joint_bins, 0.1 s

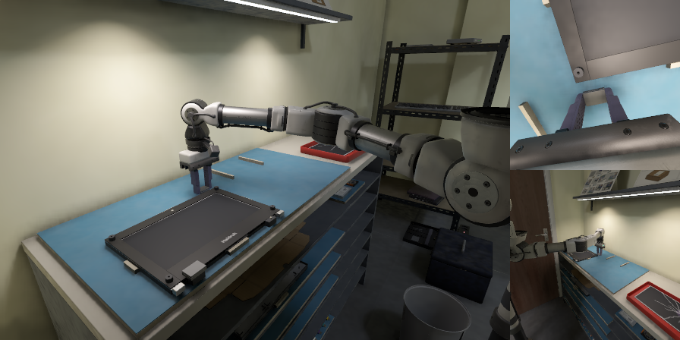R joints 36 94 -87 62 -88 94 -148, 889 -59 26, 0 0 -100, 11 99 0, 35. Torso joints 576. Base. Camera 345 513 376, 49 -79 -36, -85 -52 -2

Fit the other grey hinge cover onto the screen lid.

128 131 130 128 130 131 129 1 128 128 128 128
